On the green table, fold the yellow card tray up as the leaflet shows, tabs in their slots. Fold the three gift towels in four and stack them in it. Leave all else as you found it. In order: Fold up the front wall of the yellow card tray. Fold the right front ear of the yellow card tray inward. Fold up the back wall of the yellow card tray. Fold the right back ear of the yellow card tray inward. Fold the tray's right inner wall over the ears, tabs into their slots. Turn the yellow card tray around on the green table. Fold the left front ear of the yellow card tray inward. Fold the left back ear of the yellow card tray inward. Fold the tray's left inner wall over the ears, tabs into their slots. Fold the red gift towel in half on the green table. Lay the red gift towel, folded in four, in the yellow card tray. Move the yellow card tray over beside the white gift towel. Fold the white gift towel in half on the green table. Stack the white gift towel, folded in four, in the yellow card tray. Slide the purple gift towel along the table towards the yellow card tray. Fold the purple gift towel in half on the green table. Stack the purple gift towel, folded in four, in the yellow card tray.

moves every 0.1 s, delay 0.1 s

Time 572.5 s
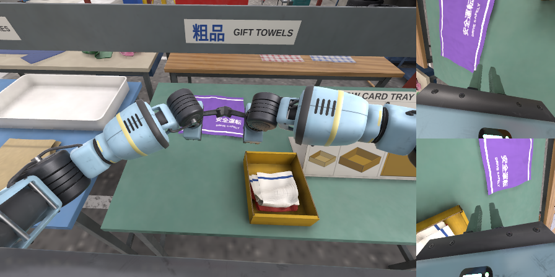C549 R531618362500586551508449585018e594553294 L490617365511585551493552415015e420582294

R491511520501501499500e478504507 L483510522502499502500
R492511521502501499500e478506506 L484510522
R493513520502501499500 L486511521502500501500
R493513519501501499500 L487512521502500501500
R493513519501501499500 L488512521502499502500
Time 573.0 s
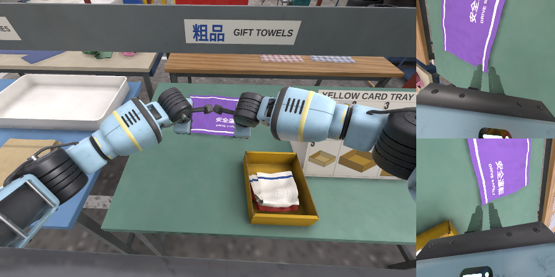C549 R527624373503584554508446584015e582556297 L481623377509584554492554416015e420582294

R494513519502501499500 L490512521
R495513519502501499500 L493513520502500501500
R495515518 L495514519502500501500
R495517518502500500500 L495517518502499501500
R496521517503500500500 L496520518502500500500
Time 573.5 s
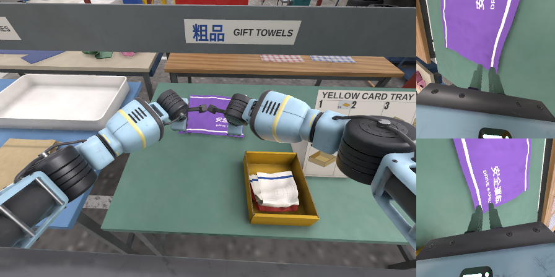C549 R524632384506583555509445583015e569562298 L476630388506583556491556418015e425581296

R497522516 L497521516502500500500
R497522515502500499500 L497520514502500500500
R498515510 L498514509502500500500
R499506503 L499506504
hold
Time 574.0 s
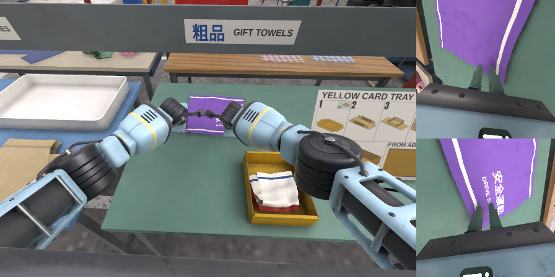C549 R522643392506581558508442581015e551570295 L474641396506581559491559420015e436580297

R501500500
hold
hold
R500503499 L499503499
R500506498 L500506498
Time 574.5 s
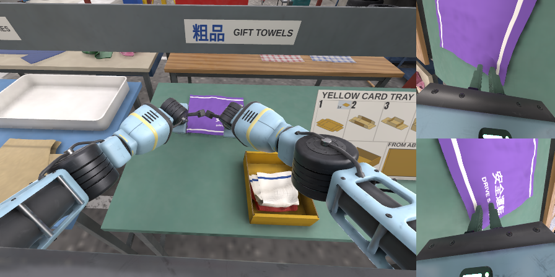C549 R522643392506581558508441581015e551570295 L474641396506581559492559420015e436580297

R500506499 L500506498
R500503500 L500503500
R500503500
L500501501
L501501502
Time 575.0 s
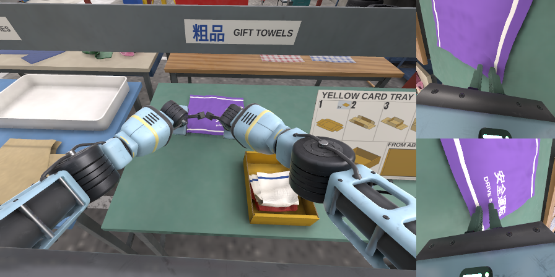C549 R522644392506581558508441580015e549571295 L474643396506581559492559420015e437581297

R500502499
R497502495499500501500 L498502496499500500500
R493503489498500501500 L493503489498499500500
R492505486497499500500 L490505485498499500500
R491507486497499500500 L490507485497499500500
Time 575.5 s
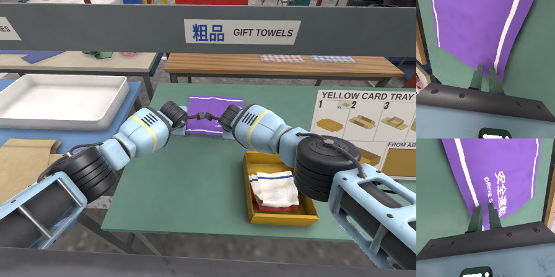C549 R521644390506582558509442581014e552571295 L473644394506581558492558419015e433582296

R492508485497499500500 L491509485
R492509484497499500500 L491510484496499501500
R492510484496499501500 L491512482495499501500
R493511483495499501500 L491513482495499501500
R493512482495499500500 L491515481495498501500
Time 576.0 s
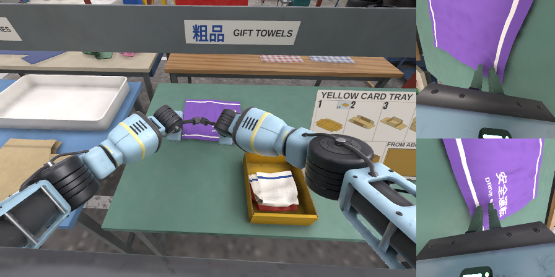C549 R516645383505583555507445583013e558571297 L469644387505583556493556417013e424586294

R494513481496499500500 L491516480495498501500
R494513481495499500500 L492516479495499501500
R495514481495499500500 L492517479494499501500
R496514480495499500500 L492518478494498501500
R496514479494499500500 L492518477494498501500
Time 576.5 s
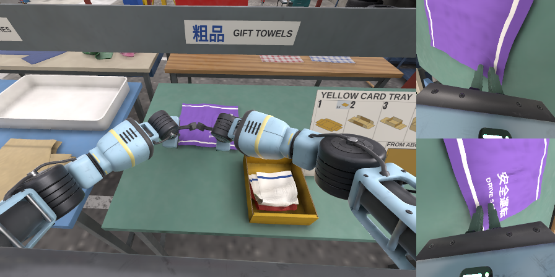C549 R513645375503586552505448585012e563571297 L466644378504585552495553415013e416589290

R497514479494499500500 L493518477494499501500
R497514479495499500500 L494518477493499501500
R499514484 L495518483
R500514492496500500500 L496518490
R501514496
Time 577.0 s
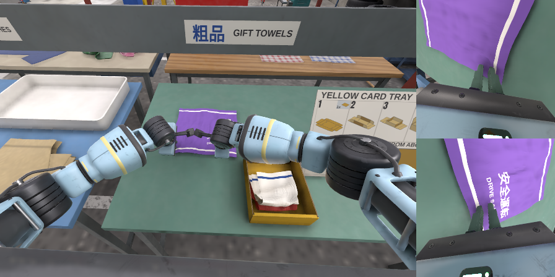C549 R511645366502588548504452588012e568571297 L465644369503587549496549413012e410591286

hold
hold
R501512497 L497516496
R501510497 L497513497
R501509497 L497512497
hold
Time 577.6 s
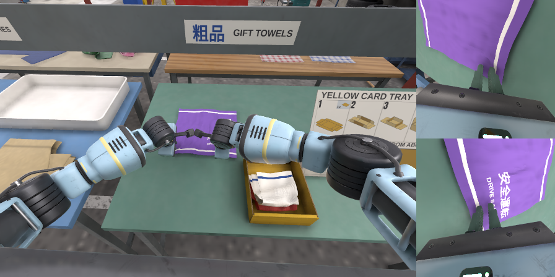C549 R511645365502588547504453588013e568571297 L465644368503588548496548412013e409591286

hold
R501507491496500500500 L497509490494499502500
R500505484493500500500 L496507483491499502500
R500505483493500500500 L496506481491500501500
R499504483494500500500 L496506481493500501500
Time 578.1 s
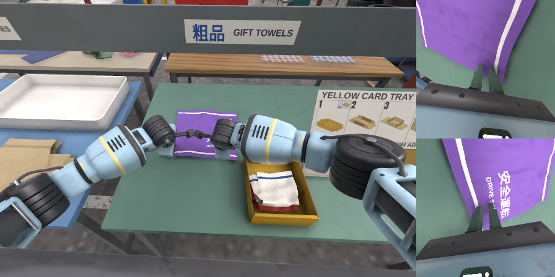C549 R511645361502590543504457590014e570570296 L464644364502590543496543410015e409591285

R499504482494500500500 L498506480494499501500
R499504482494500500500 L498505480494499501500
R499504483494499500500 L497505481494500501500
R499504483495499500500 L497505482494500500500
R499504483495500500500e504498500 L498505481494499500500
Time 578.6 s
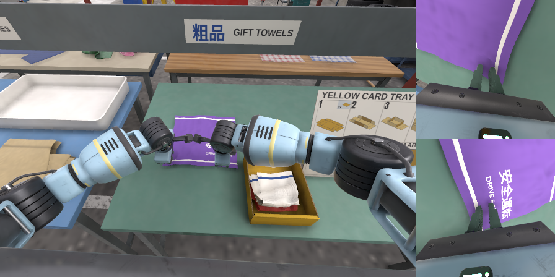C549 R511645352502594533504467594015e573570295 L463644354500594533496533406015e406591283

R499503483495500500500 L499505481494499500500
R500503483495499500500 L498504481495500500500
R500503483495499500500 L498504481495500501500
R499503483495500500500 L499504481495499501500
R499503483495500500500 L499504481495499500500
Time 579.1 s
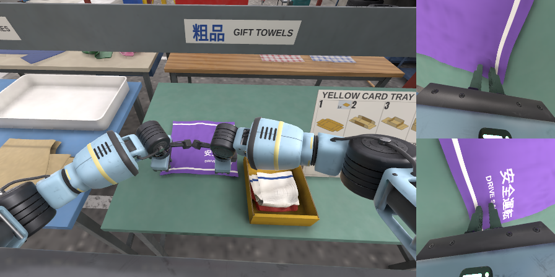C549 R511646343501597525503474597015e575570295 L462644344500597525497525403015e403592281

R499503483495500500500 L498503481495500500500
R499502483496500500500 L498503482496500500500
R500502484497500500500 L499503482496500500500e494500496
R500502484497500500500 L499502482
R499502483497500500500 L499502482497500501500
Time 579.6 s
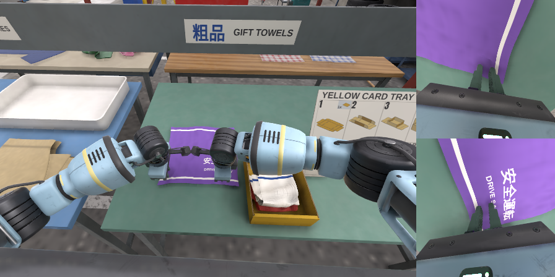C549 R510646334501598518503482598015e577571294 L462645335500598518497518402015e400593278

R499502483 L499502482497499501500
R499502483498499500500 L499502483497500500500
R499501483497500500500 L499502483497500500500
R499501483497500500500 L499501483
R499501483 L499501483498500500500
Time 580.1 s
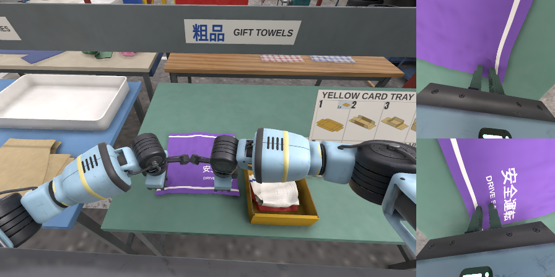C549 R510646325501599514503486599015e580572293 L461645326499599513498513401015e397594275

R500501483498500500500e503499499 L500501483498500500500
R500501484498500500500 L500501483498500500500
R499501484498500500500 L499501483498500500500
R499501483 L499501483498500500500
R499500483499500500500 L499500483
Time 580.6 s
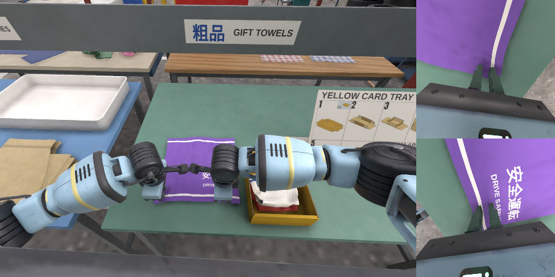C549 R509646316501599511503489599015e581573293 L461645316499600510498510401015e394595272

R499501483 L500501483499500500500
R499501484499500500500 L500501483
R500501485 L499500485499500500500
R500501490 L499500491
hold
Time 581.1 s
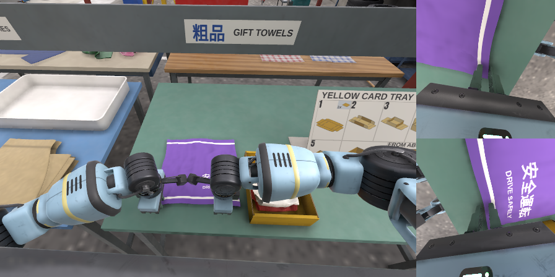C549 R509646307501600509503491600015e583574292 L460645308499600508498508400015e392597268

hold
hold
hold
R498488501500504501505 L501489507501505500505
R496477501501509501510 L503478514503509500510
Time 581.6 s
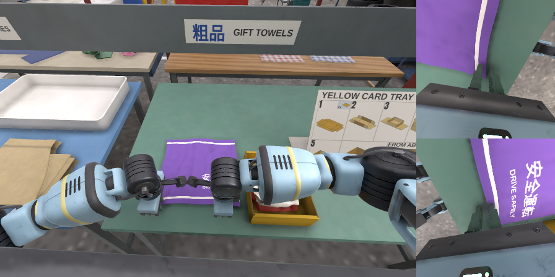C549 R509646306501600509503491600015e583574292 L460645307499600508498508400015e391597268

R495477502501511501500 L504478517503511501500
R495484501500511501503 L504485517502511501503
R494490502500511502500e496496503 L504490518502511501500
R494495502500511502503 L504493518502511502503
R495497502500511501500 L504495518502511502500e505491513
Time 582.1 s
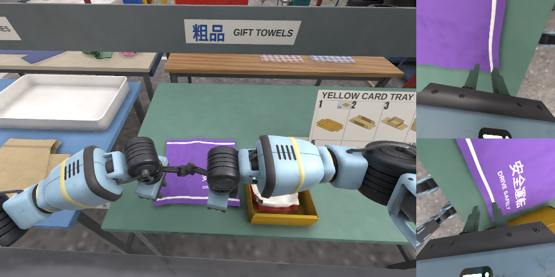C549 R506637307500599510522490597028e582571293 L462636316500599513478513403028e393592275

R495497501500512501503 L504496519502512502503
R494497502500511501500 L505496518501512502500
R494497502500511501503 L505496518501511502503
R495498502500511501500 L505497519502511501500
R495498502500511501503 L506497518502511501500
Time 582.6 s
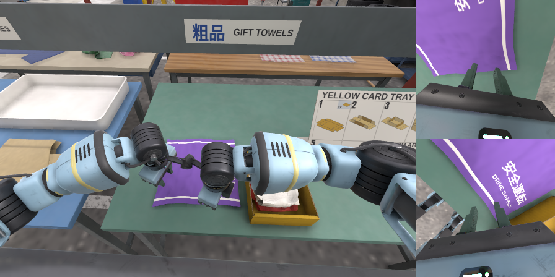C549 R503635308500599510543491590037e579572293 L465633326499599516457514411037e397588281

R494498501500512501500 L506497518502511502500
R494499501500511502503 L506498518502511502505
R494499502500511502500 L506498518502511502500
R495499502500511501500 L506498518501511502503
R495499502500511501500 L507498518501511502500
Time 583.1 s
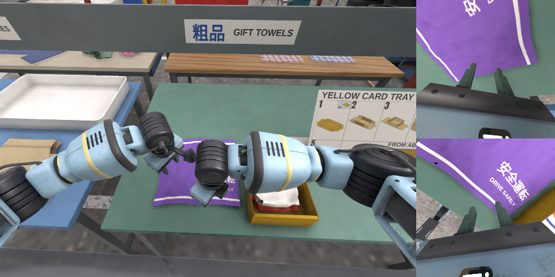C549 R500634309500599510561492579043e576574293 L468632335500598519439515422042e401584286

R495499502500511501505 L507499518502511502503
R494499502500512501500 L507499518502511502500
R494500502500512501500 L507500517502511502500
R495500501500511502500 L507500516502511502500
R495500501500511502504 L508500516502511502503
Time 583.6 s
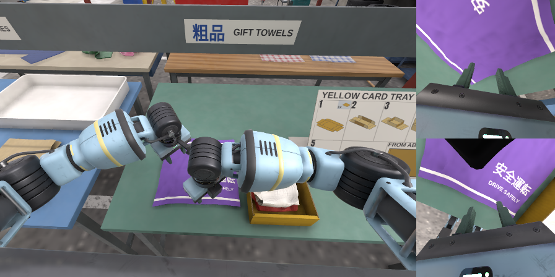C549 R497633310501599510577493563048e573576293 L472631345500598522423514438048e407581291

R495501502500511501500e495500500 L508500516502511502500
R495501502500511501500 L509500516502511503500
R496501502500511501500 L509501516502511503500
R496502502500511501500 L509502515502511503500
R495502502500511501500 L510502516502511503500
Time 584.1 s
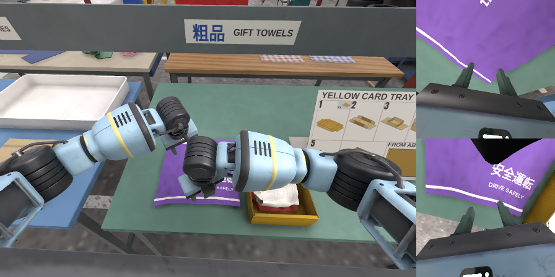C549 R495634311500599510589495546052e570578293 L476632354500597525411511456051e414579295

R495502501500511502503 L510503515502511503503
R496503502500511502500 L510503515502510503500
R496503502500512501500 L511503515502510503500
R496503502500511501500 L512504515502511503500
R495504502500511501500 L511504515503511503500
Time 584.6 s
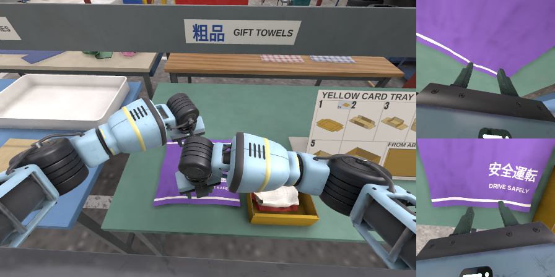C549 R492635312500599510597497525055e567581291 L482633363500596528403507475054e422576298

R496505502500511501500 L511504514503511503500
R496504501500511501503 L512505514502511503504
R496504502500511502500 L513505514502511503500
R496504502500511502500 L512504513502510503500
R498503501500507501500 L507503508501506502500
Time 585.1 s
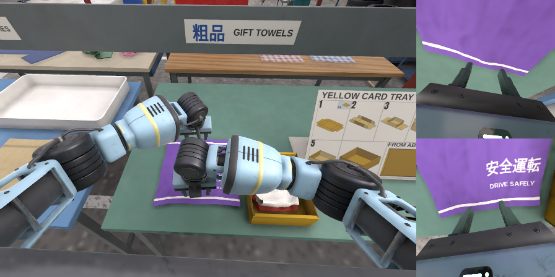C549 R490637313500599510600500504058e565583290 L489636371501595532400502497058e433574300

hold
hold
hold
hold
hold
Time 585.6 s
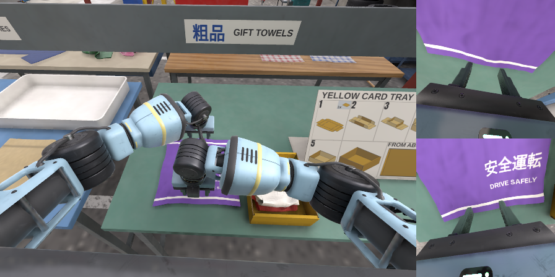C549 R489638313500599510600501498058e564584290 L490637373501595533400500502058e436574300

hold
R499507499 L501506500
R499513498500501499500e498503499 L501513499500501500500
R499515498e497504499 L501516499
R498512499501501500500e498504498 L500513500
R499508498 L501507500
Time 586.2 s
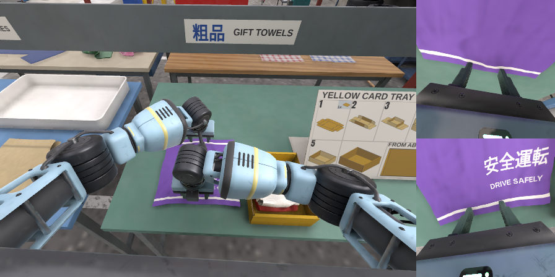C549 R489643313501599510600500497058e563585289 L491642372501595532400500503058e437575299

R500503499
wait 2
R500501500 L500501500
R500502500 L500502500
R500503501 L500503501
R500503501 L500503501
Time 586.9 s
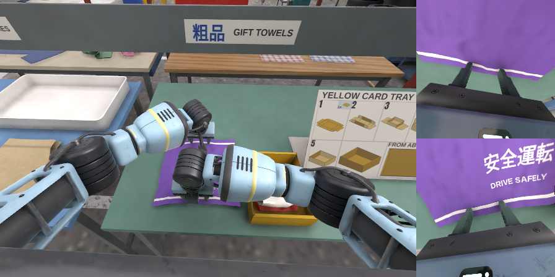C549 R489645312501599511600500497058e563586288 L491643372501595533400500503058e438576299

R500503500 L500503501
R500503500 L500503501
R500503500 L500503501
R500503500 L500503501
R500503500 L500503501
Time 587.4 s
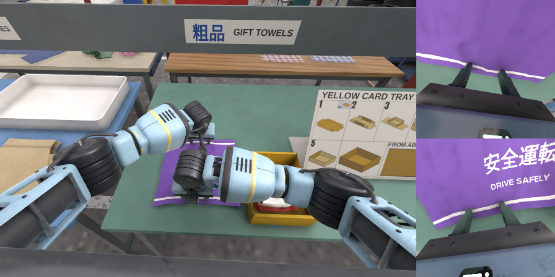C549 R489647313501599511600500497058e563587288 L491645373501595532400500503058e440577299

R500504500 L500504501
R500503500499500500490 L499504501500500500490
R500503500499500500490 L499504501500500500490
hold
R500503500500500500504 L499504501500500501504
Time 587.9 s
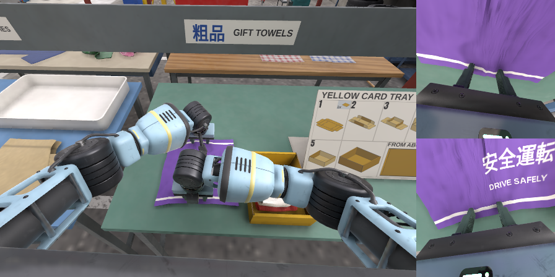C549 R489647313501599510600499497048e562587288 L491645373501594533400500503049e440577299

R500503500500500500497 L499503501500500501497
hold
hold
L499503500500500500500
R500502500500500500493 L499503501500500500492
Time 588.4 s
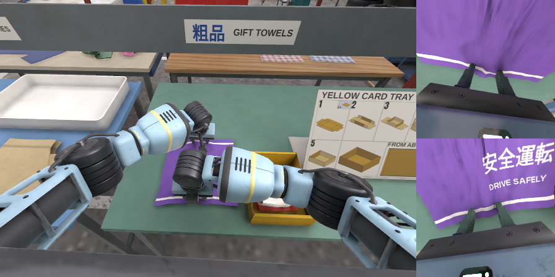C549 R489647313501599511600499497045e562587288 L491645373501594533400500503046e440577299

hold
L499503500500500500503
R501503500
R500503500500500500494 L499503501500500501493
L499504501499500501490
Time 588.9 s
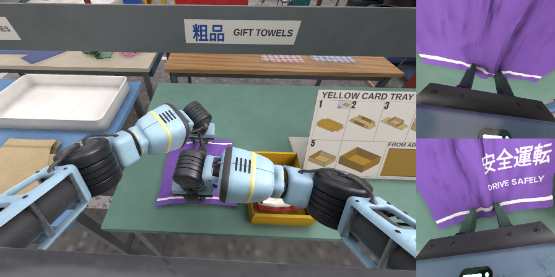C549 R489647313501599511600500497039e563587288 L491645373502594533400500503041e440577299

hold
L498503500500499500504
R501503500499500500495 L498503500500499500497
L499504501500500500500
hold
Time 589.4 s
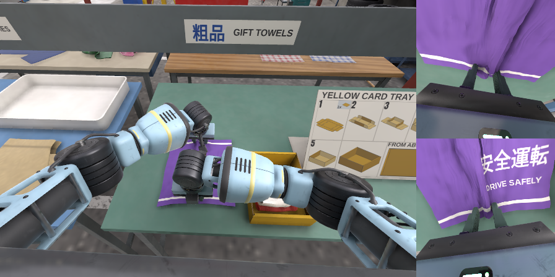C549 R489647313501599511600500497028e563587288 L491645373501594533400500503029e440577299

L499503500
R500503500500500500494 L499503500500500500493
L499504501
R500504500
hold
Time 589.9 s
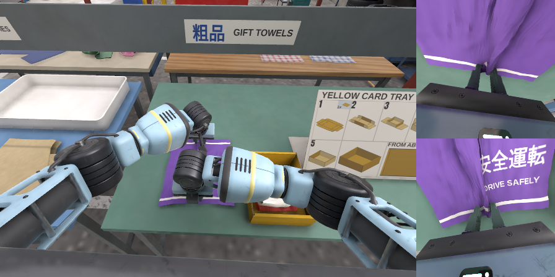C549 R489647313501599511600500497022e563587288 L491645373501594533400500503022e440577299

R500503500500500500493 L499503500500500500494
hold
L499504501
hold
R501503500499501500495 L499504500499500500494
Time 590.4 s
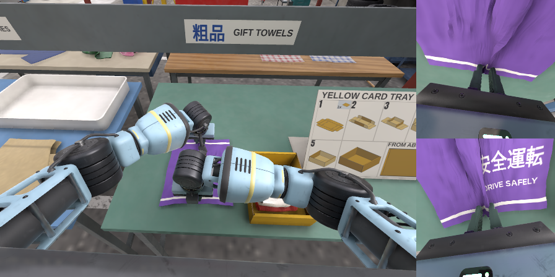C549 R488647313501599511600500497015e563587288 L491645373501594533400500504016e440577299

hold
hold
R500504500500500500500 L499503500
R500504500500500500495 L499503500500499501495
R501503499500500500495 L499504501500499501495
L499504501500500500500
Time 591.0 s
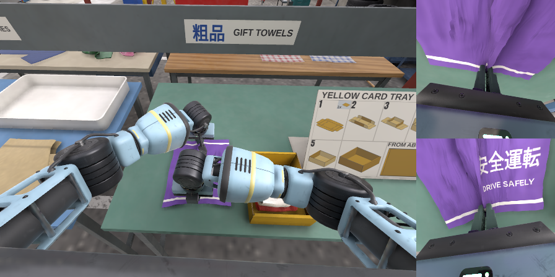C549 R488647313500599511600500497004e563587288 L491645373501595533400500503003e440577299

hold
R500504500
L499503500
hold
L499504501
R501503499
hold
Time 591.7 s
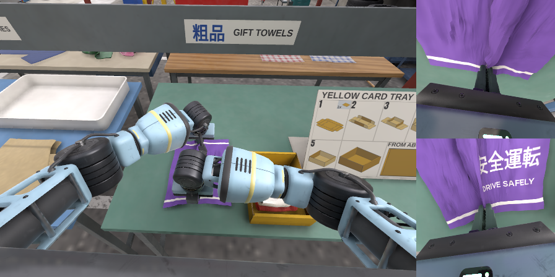C549 R489647313500599511600500497003e563587288 L491645373501594533400500503003e440577299

hold
R500504500
L499503501
hold
hold
R500503499
L499504501
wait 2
R500504500 L499503500
hold
L499504501
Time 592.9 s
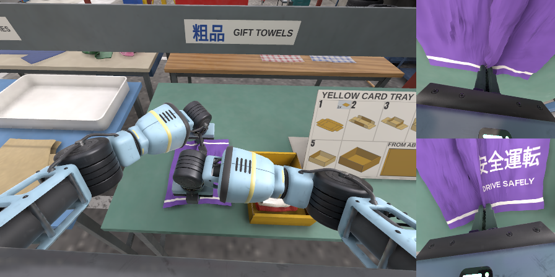C549 R488647313500599511600500497003e563587288 L491645373501594533400500503003e440577299

hold
R500503499
hold
hold
R501504500
L499503501
hold
R500503500
L499504501
hold
hold
R501504500
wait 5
L499503501
R500503500
hold
L499504501
hold
R501504500
hold
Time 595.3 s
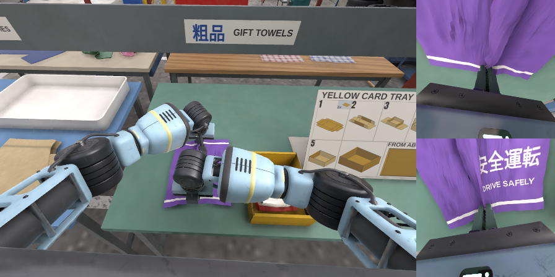C549 R489647313500599511600500497003e563587288 L491645373501595533400500503003e440577299

hold
hold
hold
hold
hold
R500503500 L499503501
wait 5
R500502499 L499502500
R499493499499500500500 L498493500
R497483498 L496483499
R494476497 L494476498
R493477495 L492477496
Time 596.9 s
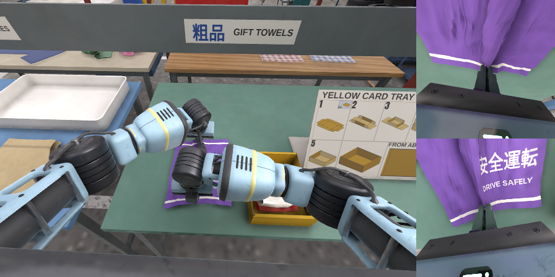C549 R488643312500599510600500497003e562586288 L490641373501594533400500503003e437575299

R490478495 L490478496499500500500
R488480495 L489480495
R487480495 L487480494499500500500
R487480494 L487480494499500500500
R487481493 L487481494498500500500
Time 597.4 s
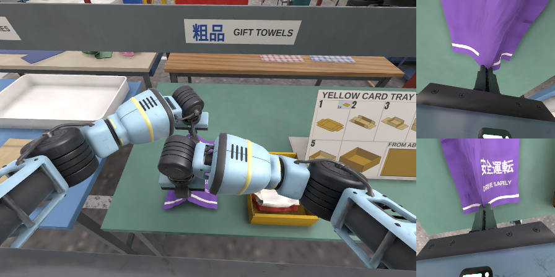C549 R482631310500599510600500497003e557582291 L484629370501595532400500503003e427571300

R486481493e486489504 L487482493
R486481493 L486482493
R486482492 L486482492499500500500
R485483491e486487504 L485483491498500500500
R485483492e487479507 L485483492498500500500
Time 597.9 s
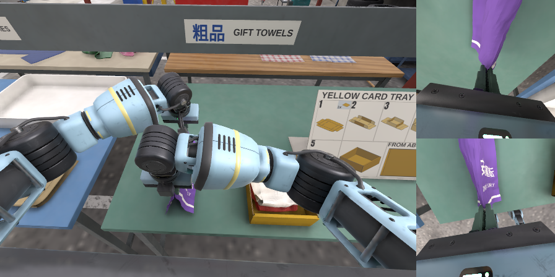C549 R475620306500599510600500497003e550577292 L477619366501595530400500503003e417568300

R485483491e486477507 L485483491498500500500
R486485491e487479505 L486485491
R491491494e491487503 L491491495499500500500
hold
hold
